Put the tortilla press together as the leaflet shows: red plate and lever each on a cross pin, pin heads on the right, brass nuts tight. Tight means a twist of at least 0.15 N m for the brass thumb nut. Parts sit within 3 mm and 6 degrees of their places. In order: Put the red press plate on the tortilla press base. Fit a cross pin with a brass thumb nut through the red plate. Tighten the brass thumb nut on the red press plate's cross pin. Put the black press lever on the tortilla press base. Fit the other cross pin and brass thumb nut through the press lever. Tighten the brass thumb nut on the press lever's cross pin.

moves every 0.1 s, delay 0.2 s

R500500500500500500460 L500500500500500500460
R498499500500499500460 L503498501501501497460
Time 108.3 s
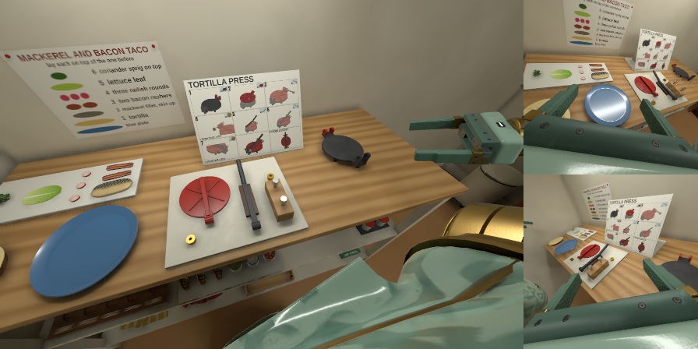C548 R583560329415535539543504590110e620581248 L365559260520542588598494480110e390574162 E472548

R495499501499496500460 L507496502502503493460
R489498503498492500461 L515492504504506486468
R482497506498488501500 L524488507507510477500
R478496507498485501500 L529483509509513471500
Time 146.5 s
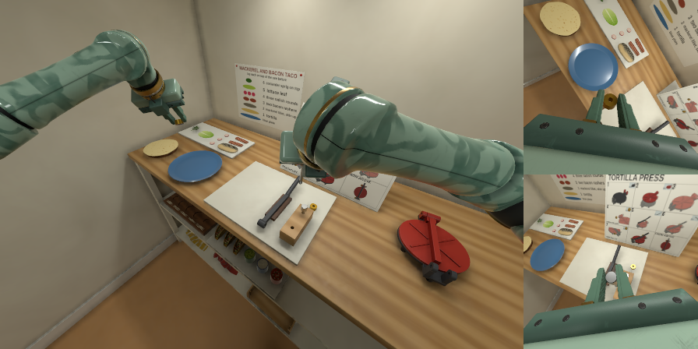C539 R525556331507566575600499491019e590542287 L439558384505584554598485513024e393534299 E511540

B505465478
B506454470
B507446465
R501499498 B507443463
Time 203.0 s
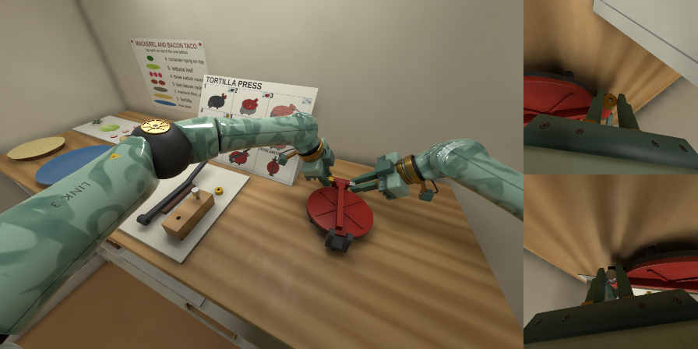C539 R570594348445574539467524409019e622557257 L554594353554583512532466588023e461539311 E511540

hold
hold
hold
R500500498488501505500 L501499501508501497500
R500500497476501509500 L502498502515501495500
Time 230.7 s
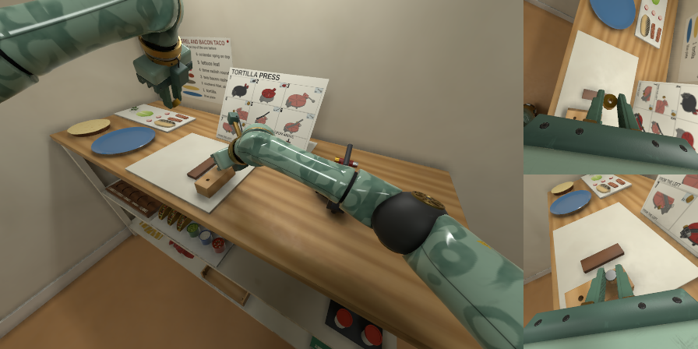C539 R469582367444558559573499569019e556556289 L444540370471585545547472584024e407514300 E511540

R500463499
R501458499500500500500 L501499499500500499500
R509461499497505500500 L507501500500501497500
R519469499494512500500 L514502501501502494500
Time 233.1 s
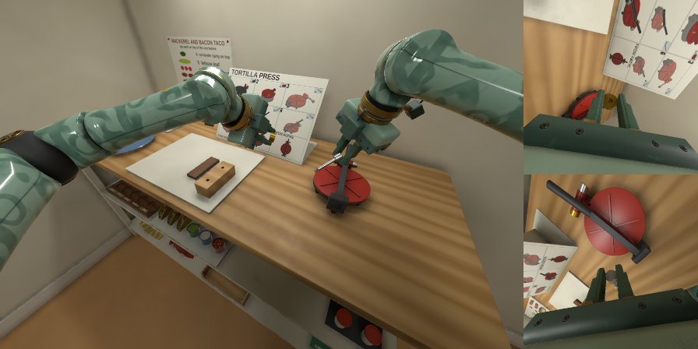C539 R552566340484595528532531411019e608530273 L510561359554564555531425558024e413543308 E511540

R538517467499525523500 L533520471505505492500
R537517468500524522500 L531520472505505492500
R527519475500520518500 L528522476504504493500
R515521484499514513500 L524522481503503495500
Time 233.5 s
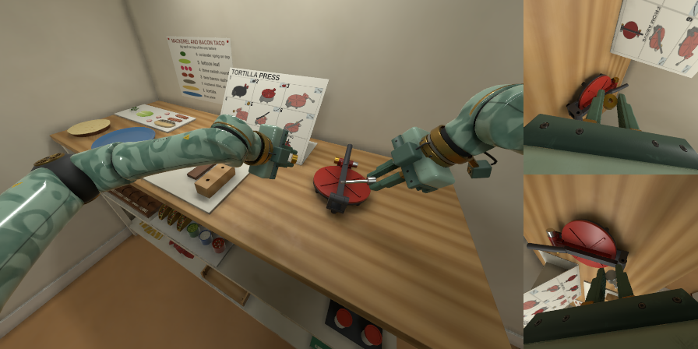C539 R568573326465586537486534407019e629541248 L524571347565553555526417549024e418554309 E511540

R504519494499507507500 L516520489e512517498
R497515500 L509515494501500499500e508510499
R496508501 L504507497
hold
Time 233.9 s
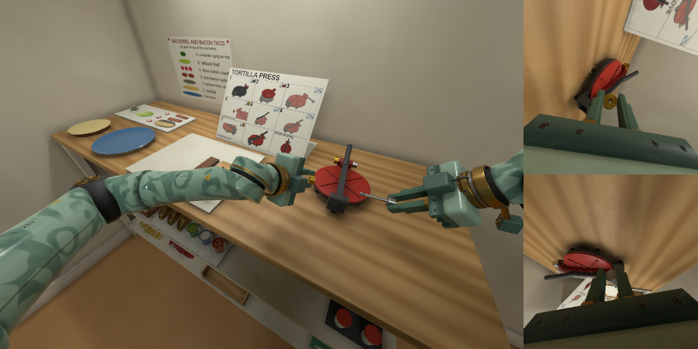C539 R576581319458578545459528413019e635546231 L535580339571545554522413545024e424565308 E511540

hold
hold
hold
R499505500 L500502500497501501500
R499510500 L501504499492502501500
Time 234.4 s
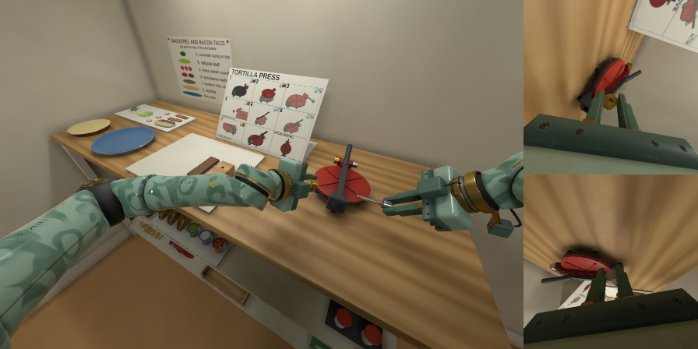C539 R575583319458578545459528413019e635547232 L536582338571545555521413544024e425566308 E511540

R499512500 L502506499486504502500
R499511500 L502508498480506503500
R499508500 L502509497477507503500
R498504500 L502509497475507503500
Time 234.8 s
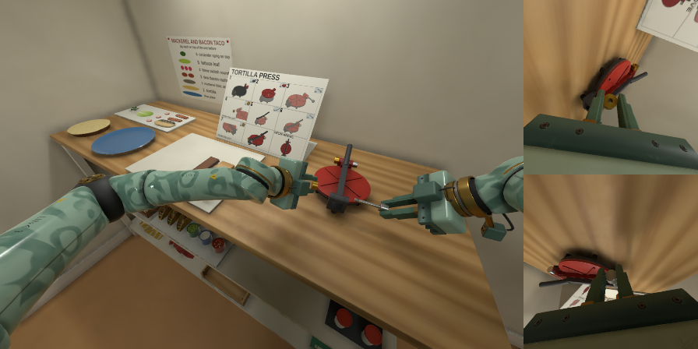C539 R574587319458579545459528413019e635548232 L537584338572552547524419553024e425563309 E511540

R497501501 L502508497476507503500
R495500501 L502506497479507503500
R494500502 L502504497485505502500
R494499502 L501501497491503501500
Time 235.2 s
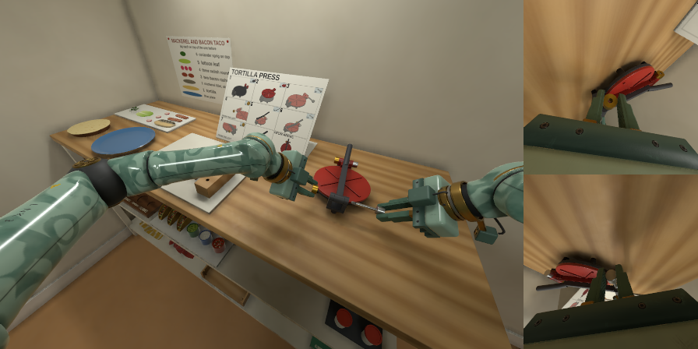C539 R574590319458579545459528413019e635549233 L538588337572567518534444575024e427556311 E511540

R494499502 L500500498495501501500
R493499502
R494499502501503500500
R496499502501504501500
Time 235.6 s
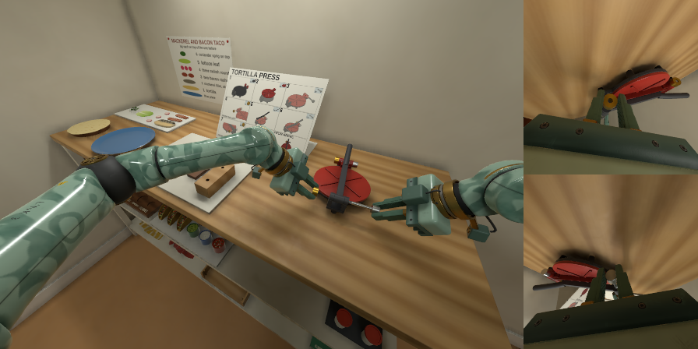C539 R571590321458579545459528413019e634550235 L538589336571571502540458581024e430555312 E511540

R498499501500498501500
R498499500500494500500
R499499500500499499500
R499499499500505499500
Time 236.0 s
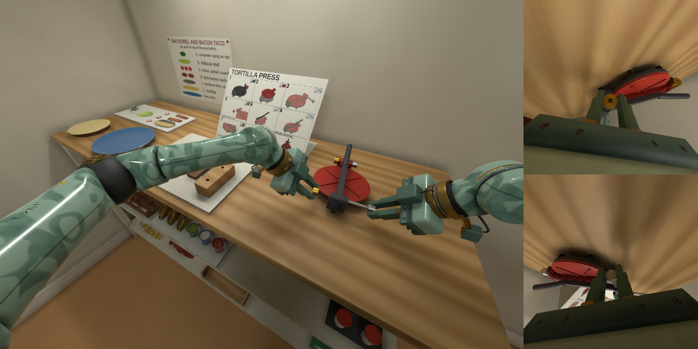C539 R569590322458578546458528414019e633550237 L538589336570571502540458581024e430555312 E511540

R499499499500501499500
R499499500499494499500
R499499500500496500500
R498500499501502501500
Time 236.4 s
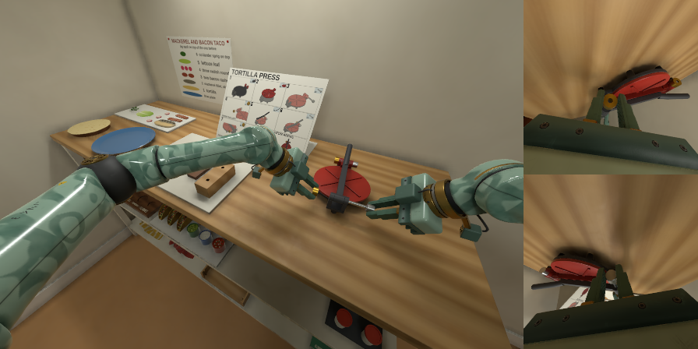C539 R569590322459579546458529414019e633550237 L538589336570571502540458581024e431555312 E511540

hold
R498499500
hold
hold
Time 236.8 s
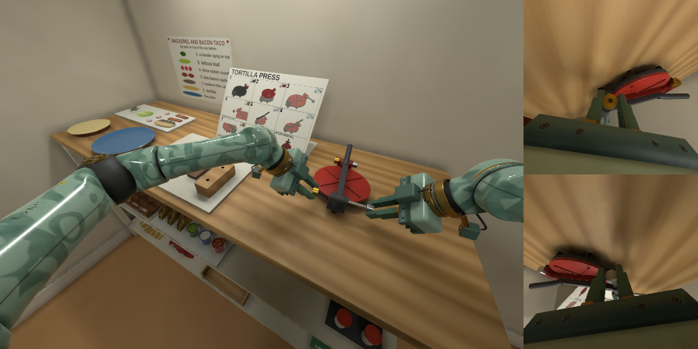C539 R569590322458578546459529413019e633550237 L538589336570571502540458581024e430555312 E511540

hold
R498499500499501499500e499496504 L500500499498500501500
R497499501e499496505 L500500499494500503500
R496499501500502500500 L501500498489500505500
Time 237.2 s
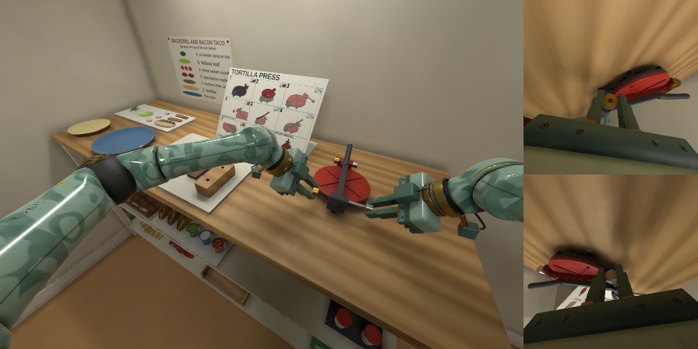C539 R568590322458578546459529413019e633550238 L538589336570571502540458582024e430555312 E511540

R497499501500503501500 L502501497484500508500
R498499500500499500500 L502500497481500510500
R499500500500494500500 L501499497480500510500
R499500500500499500500 L501499497481500509500
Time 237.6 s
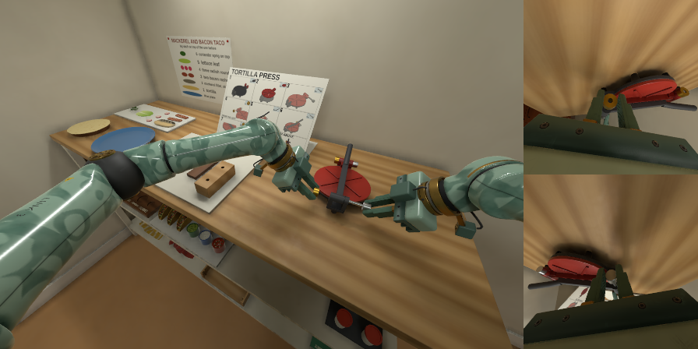C539 R567590322460579546457528414019e633549239 L539590335565576491542475587024e436553313 E511540

R499500500500505499500 L502499497483500508500
R499499499500501498500 L501499497488500506500
R499499499499494499500 L500499498493500503500
R499499500500496500500 L500499499497500501500
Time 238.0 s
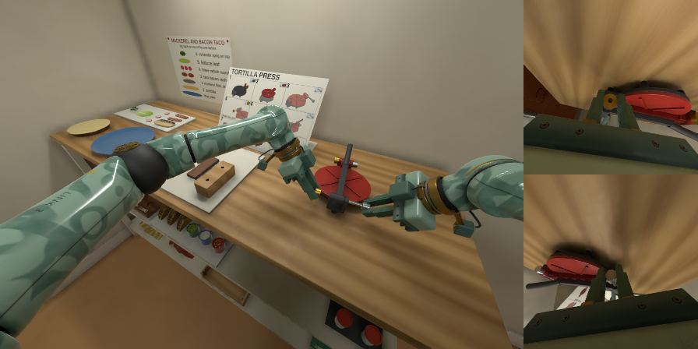C539 R567590323460579546457528414019e632549240 L539590334554578468544506590024e448549313 E511540

R498500499501502501500 L500499499
R498499499
R498499500
hold
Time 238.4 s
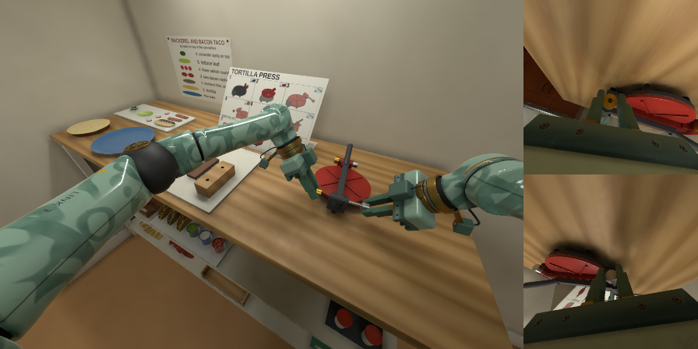C539 R566590323459579545460528413019e632549240 L539590334551577463544514589024e451549313 E511540

hold
hold
R498499501
R495500502
R494500503
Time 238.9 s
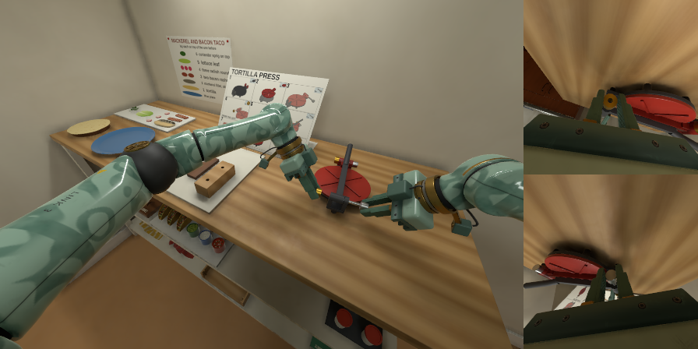C539 R566590323459579545459528413019e632549240 L539590334551577463544513589024e451549313 E511540

R494499502
R494499502
R494499502500501500500
R495499502500503500500
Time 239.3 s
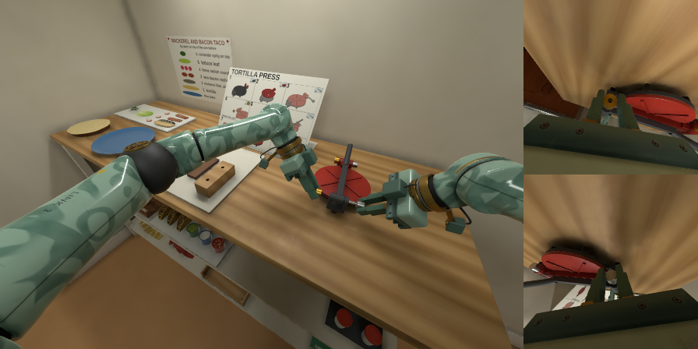C539 R564590324459579545459528413019e631550243 L539590334551577463543513589024e451549313 E511540

R497499501501503501500
R498499501501498501500
R498499501500494500500
R498499500500499499500
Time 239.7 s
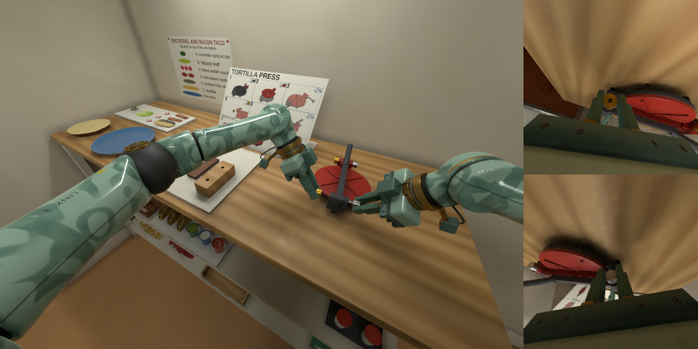C539 R562590325460579546457528414019e631550244 L539590334552577463543513589024e451549313 E511540

R499499499500505499500
R500499499500501499500
R500500500499495499500
R499500500500497500500
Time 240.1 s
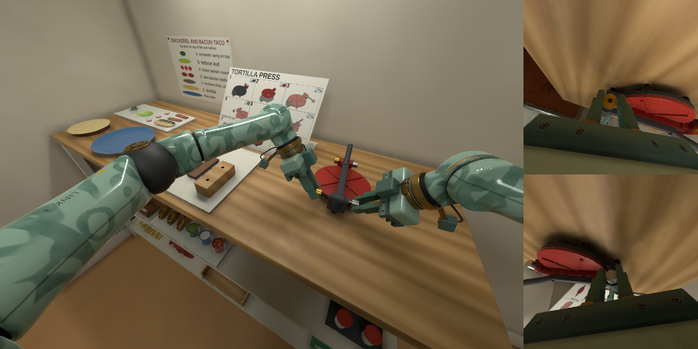C539 R561590325460579546458529414019e630550245 L539590334552577463544513589024e451549313 E511540

R498500499500502501500
R498499500
R498499501
hold
